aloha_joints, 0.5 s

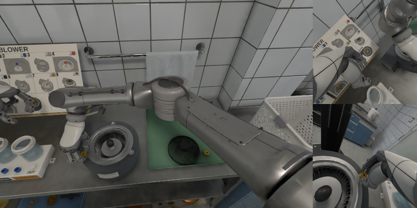R joints 86 -4 -77 63 119 -78 -84, 453 257 115, -1 0 -100, -95 33 1, 19, tips 16 32 134, 26 67 136, 7 68 135, -11 43 70. L joints 36 107 -45 129 81 -38 27, 530 436 278, 0 0 -100, -94 34 0, 40, tips 14 -22 134, 25 -79 135, 7 -79 135, -11 -43 71. Torso joints 750. Base. Camera 138 -4 664, 72 -7 -69, -9 -100 0
[0.636, 1.864, -0.781, 2.257, 1.418, -0.668, 0.473, 0.39, 0.014, -0.022, 0.134, 0.025, -0.079, 0.135, 0.007, -0.079, 0.135, -0.011, -0.043, 0.071, 1.492, -0.078, -1.339, 1.096, 2.069, -1.362, -1.466, 0.19, 0.016, 0.032, 0.134, 0.026, 0.067, 0.136, 0.007, 0.068, 0.135, -0.011, 0.043, 0.070, 0.750, 0.000, 0.000, 0.000]

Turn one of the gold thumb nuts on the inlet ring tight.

[0.633, 1.865, -0.783, 2.256, 1.418, -0.664, 0.471, 0.39, 0.014, -0.022, 0.134, 0.025, -0.079, 0.135, 0.007, -0.079, 0.135, -0.011, -0.044, 0.071, 1.526, 0.119, -1.502, 1.471, 1.941, -0.832, -0.784, 0.03, 0.017, 0.050, 0.129, 0.025, 0.060, 0.133, 0.006, 0.061, 0.133, -0.011, 0.043, 0.065, 0.751, 0.000, 0.000, 0.000]
